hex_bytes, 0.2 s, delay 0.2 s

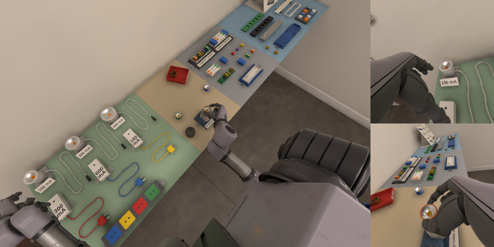R 121 678 340, -55 67 50, 73 9 68, 19, tips 16 23 124, 22 69 125, 5 45 63, -12 43 55, -28 40 51. L -599 636 -76, -12 98 15, 96 15 -25, 96, tips 15 12 123, 26 -105 124, 5 -106 125, -16 -106 122, -40 -102 103. Base. Camera 793, 0 93 36, 100 0 0

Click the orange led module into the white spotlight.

7D680782A800800800F63800800800800800800800800800800800800800800800800800800800800800000800800800800800800800800800800800800800800800800800800
